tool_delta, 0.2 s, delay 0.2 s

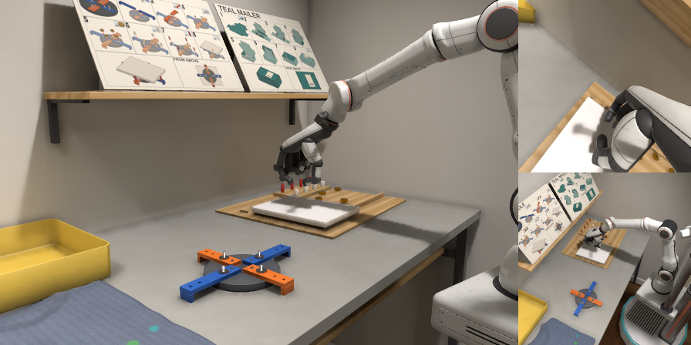R 114 256 1214, 1 100 -1, -80 1 60, 17, tips 24 39 155, 25 94 157, 8 62 105, -14 57 93, -31 55 85. Base. Camera 358, 0 18 98, 100 0 0

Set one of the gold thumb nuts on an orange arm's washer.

R420521515499500469501t500500500i500500500m500500500r500501499l501500499 B500500500
